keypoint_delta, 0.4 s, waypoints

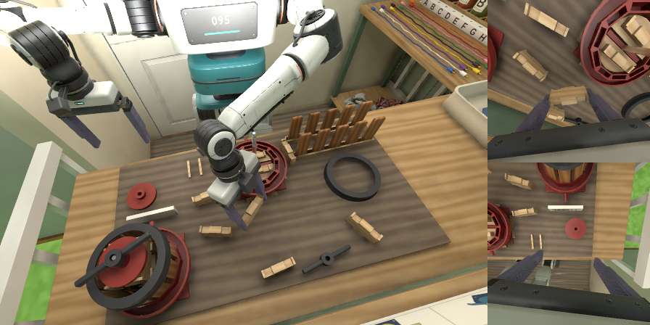R -358 445 369, 0 100 0, -100 0 -8, 128. L -6 556 204, 25 95 -17, 55 1 83, 87. Base. Camera 664, -4 84 54, 100 5 0

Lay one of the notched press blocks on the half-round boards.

R500500500 L463457579459499543563500527 B500500500
